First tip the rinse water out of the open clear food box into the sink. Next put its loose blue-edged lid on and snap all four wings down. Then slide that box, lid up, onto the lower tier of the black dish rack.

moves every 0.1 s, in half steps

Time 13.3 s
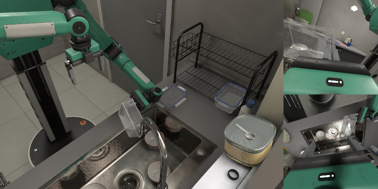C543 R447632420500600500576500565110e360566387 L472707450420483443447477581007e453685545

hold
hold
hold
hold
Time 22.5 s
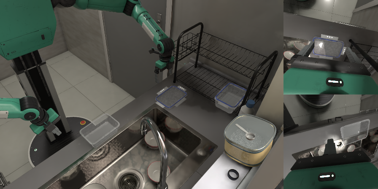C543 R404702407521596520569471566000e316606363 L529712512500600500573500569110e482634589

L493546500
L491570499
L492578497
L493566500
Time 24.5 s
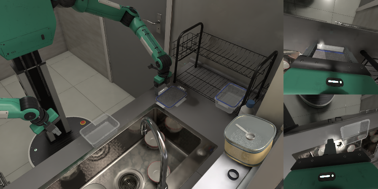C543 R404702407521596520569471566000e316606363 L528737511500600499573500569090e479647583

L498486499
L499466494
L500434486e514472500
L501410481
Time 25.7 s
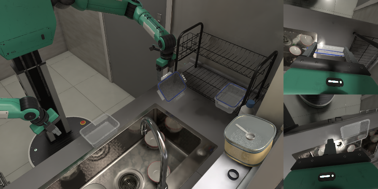C543 R404702407521596520569471566000e316606363 L529699500500600501573499569090e485635582

hold
hold
L484494489
L465490473
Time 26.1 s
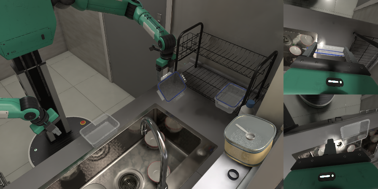C543 R404702407521596520569471566000e316606363 L528699499500600501573499569090e485636582

L443484456498500499500
L426480439
L415478429498500499500
L414480428
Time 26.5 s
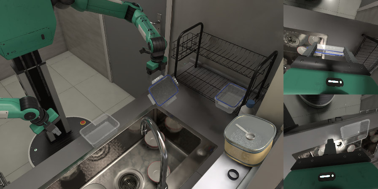C543 R404702407521596520569471566000e316606363 L514696487501600500573499569090e485640577

L415484426
R497498501 L415488426498500499500
L416492425
L416494425e498536426
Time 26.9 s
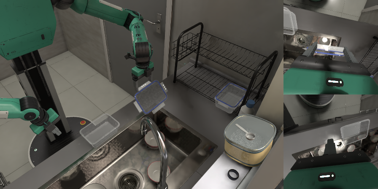C543 R404702407521596520569471566000e316606363 L496693472502600499573499569090e485648565

L415498422499500502500e495536419
L418498422
L417498423
L417498423
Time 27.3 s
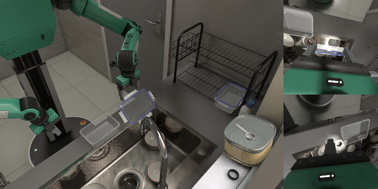C543 R403702407521596520569471566000e316606363 L479693455501600499573500569090e483656547

L417498423e494508411
L417498423e493500408
L419498424e490496408
L417500426e486496408
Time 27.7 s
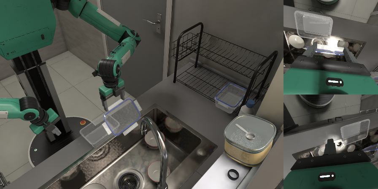C543 R403702407521596520569471566000e316606363 L461693439501600499573499569090e481657528

L417500430e478502412
L417504445e469512425
L426514483
L442526521
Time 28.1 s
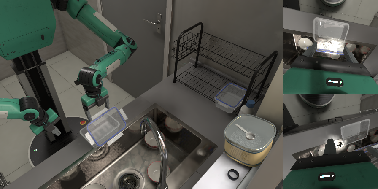C543 R403702407522596520569471566000e316606363 L444695428502600499573499569090e475659514

L456534540
L466534539
L475526529
L482520519
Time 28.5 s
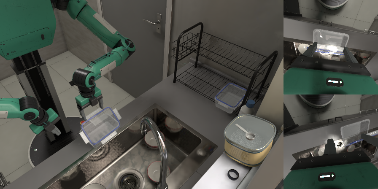C543 R403702407522596520569471566000e316606363 L437701435501600499573500569090e473664519

L488512511
L492508509
hold
L498500503
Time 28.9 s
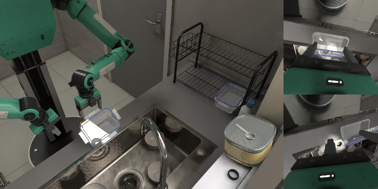C543 R403702407521596520569471566000e316606363 L435704437501600499573500569090e472665521

hold
hold
L495502507
L491508513
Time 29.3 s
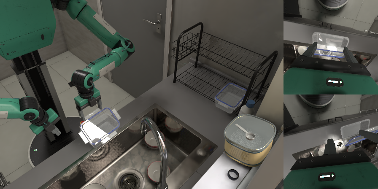C543 R403702407521596520569471566000e316606363 L435705437501600499573500569090e472666521

L489512516
L487514518
L489514516
L491514513
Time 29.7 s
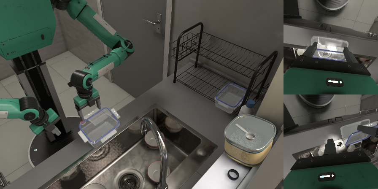C543 R403702407521596520569471566000e316606363 L432708440501600499573500569090e472667524

L494514508
L494512508
hold
L498500503
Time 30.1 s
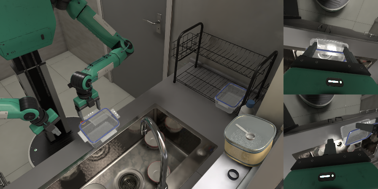C543 R403702407521596520569471566000e316606363 L431710441501600499573500569090e471668525

hold
hold
hold
hold
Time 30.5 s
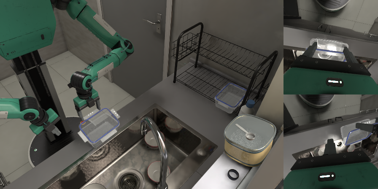C543 R403702407521596520569471566000e316606363 L431710441501600499573500569090e471668525

hold
hold
hold
L495504504
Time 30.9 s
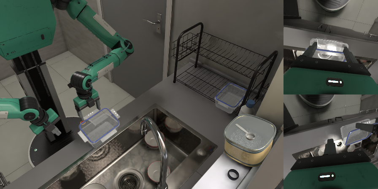C543 R403702407521596520569471566000e316606363 L431710441501600499573500569090e471668525

L494510505
L493516507
L494518508
L494520508
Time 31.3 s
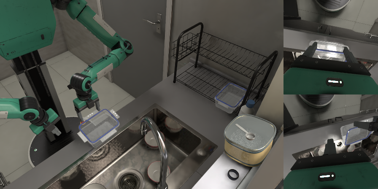C543 R403702407521596520569471566000e316606363 L430714443501600499573500569090e470670526

L495522507
L495522507
L497518505501500498500
L497516505
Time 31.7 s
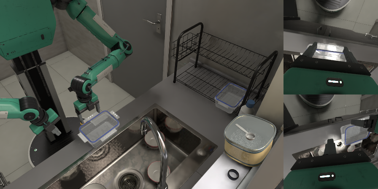C543 R403702407521596520569471566000e316606363 L429718443501600499573500569090e469671528

L498514503
L498512503
L498510503
L499508502
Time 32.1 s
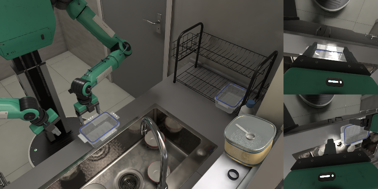C543 R403702407521596520569471566000e316606363 L429721444502600499573499569090e468672528

L499506502
L499504502
L499504502
hold
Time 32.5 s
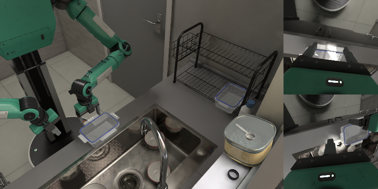C543 R403702407521596520569471566000e316606363 L429723444501600499573500569090e468672528

L501500503500500500513
hold
L499500502
hold
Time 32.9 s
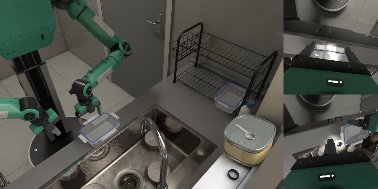C543 R403702407521596520569471566000e316606363 L429723444501600499573500569103e468672529

hold
hold
hold
hold
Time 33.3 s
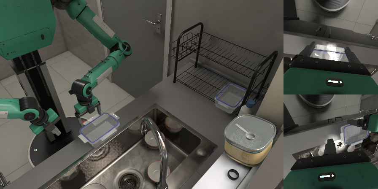C543 R403702407521596520569471566000e316606363 L429723444501600499573500569103e468672528

L501498503
hold
hold
hold
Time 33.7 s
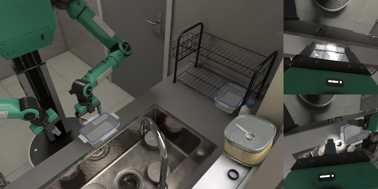C543 R403702407521596520569471566000e316606363 L429723444501600499573500569103e468672529

L499484502e509492494
R501500503 L503470502499500502460
R513504506 L520456502495500504460
R528512512e537508506 L542454502492500509460
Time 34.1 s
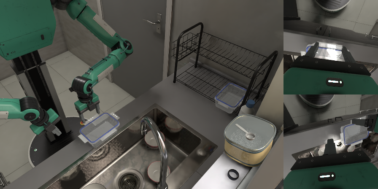C543 R404703407522596520569471566000e317607363 L431718444500600498573502569069e471670529

R553524522e560520512 L567472502487500515460
R573532528500498500500e578532520 L583492504484498520460
R582536532e588532527 L590502504482498522468
R579534530 L583502504482498519500
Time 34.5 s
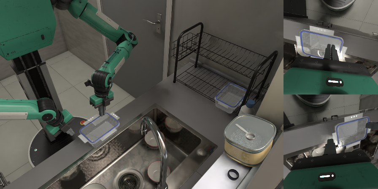C543 R416709411521596520569471567000e333612367 L445714444489599489571516569003e477665542

R556526521 L557502503486500513500
R529514510 L530500502493500507500
R511504505 L513498499
R505502503 L506498499499500502500
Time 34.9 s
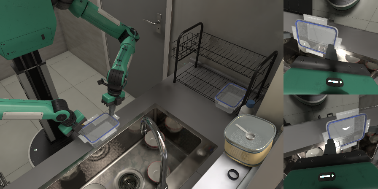C543 R427714415521596520569471567000e341616371 L456715444480596481569528567000e478662547

L503498499
R502500501
hold
hold
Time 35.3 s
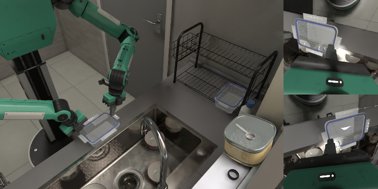C543 R428714416521596520569471567000e342616371 L457715444479596480569529567000e478662548

hold
L497498501
R497498501
L497498501
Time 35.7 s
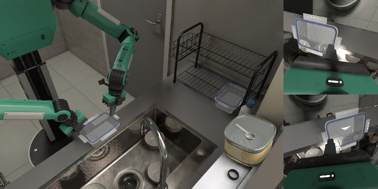C543 R428714416521596520569471567000e342616371 L457715444479596480569529567000e478662548

hold
hold
R504508508500498500500 L490510493500498500500
R513518514 L484520489
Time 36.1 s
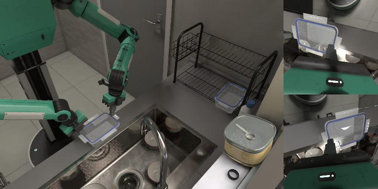C543 R429715416521596520568471567000e343617372 L457716443479596480568529567000e478663547

R515524517500498500500 L482524490
R513522514 L489520495
R506518509 L494516498
R501514506 L496512499
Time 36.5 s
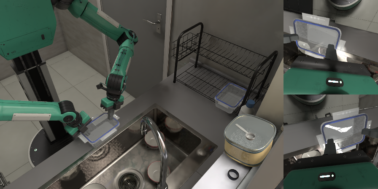C543 R432720419521596521568471567000e347621374 L454720442479596480568529567000e476665545

R498512503
L498506503
R497504501 L503494507
R492494497 L513484516
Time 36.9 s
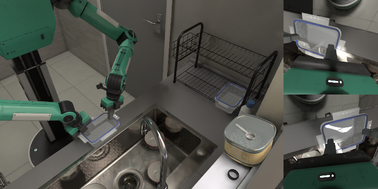C543 R432720419521596520568471568000e347621374 L455720442480596480568529567000e476665546

R480488484 L532482534
R466486472 L544492550
R459496464 L530512538
R462512467 L510530514
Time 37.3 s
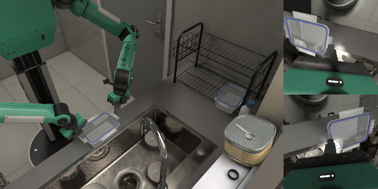C543 R426718413521596521568471568000e340619371 L462719450479596480568529567000e479661554

R476524479 L497536501
R490530493 L495532497
R501530503 L493522495
R504526508 L492514494
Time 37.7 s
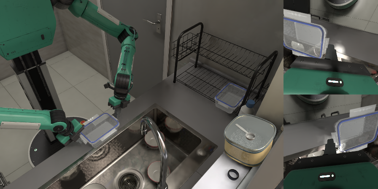C543 R424724411521596521568471567000e338623371 L462726449479596480568529567000e477664553

R505516511 L488506492
R505508511e514504507 L487502491
R506502509 L488498489
R508498510 L488496489
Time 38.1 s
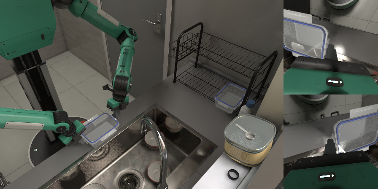C543 R425727412520596520568471568000e341624372 L460727448480596481568528567000e476665551

R511498512 L486498488
R513500516 L485498487
R513500516 L485498487
R511500515 L484498489
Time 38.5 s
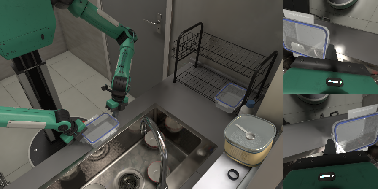C543 R426727413520596520568472568000e342624373 L460727447480596481568527568000e476665550

R511500515
R513500516
hold
hold
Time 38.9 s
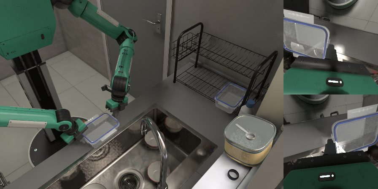C543 R426727413519596519568473568000e343624373 L460727447481596482568527568000e476665550

R504500508 L492498497
R496498499 L501496506
R484494489 L511492515
R476484481 L518482522
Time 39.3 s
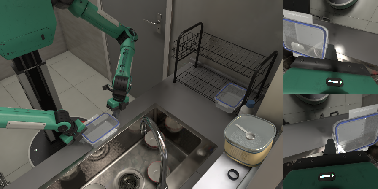C543 R425727412520596521568471568000e341624372 L461727448479596481568528567000e476664552

R483456483 L514454519498498499500e519474518
R501432491501500503516 L493432510498498496516
R541444490500498514500 L457444509500498486500
R577472490500496529500 L420476510501498474500
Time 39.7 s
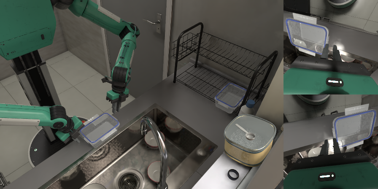C543 R427716409516596520569474568016e341618371 L459716451484597479569526568016e479660555

R598490499501496534500 L401496502501498467500
R600496511499498533500 L398500490501496467500
R595496524498498530500 L399498477500496468500
R587496533499496526500 L408498468500498471500
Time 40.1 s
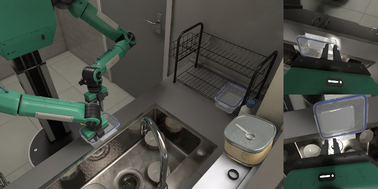C543 R448715410491597521571491570016e368622389 L438716450508598480571509570016e472669545

R563496532499498519500 L429498473500498478500
R537498521498500513500 L454498483500498486500
R519498508 L475500490500500493500
R508498506499498502500 L485500494499500497500
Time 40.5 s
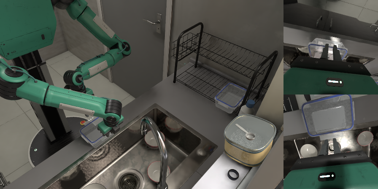C543 R458715415480596521571499570016e382627406 L428716446520596480571500570016e466675534

R502498501499498502500
R499498502 L494498498501500498500
hold
R497498501
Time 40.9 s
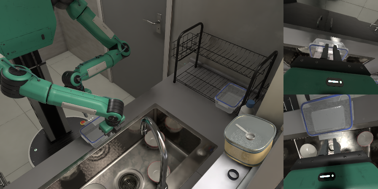C543 R459715416479596521570500571016e384627409 L427716445521596480571499571016e465676533

hold
hold
R494514501 L500514500
R494528501 L500530500500502500500
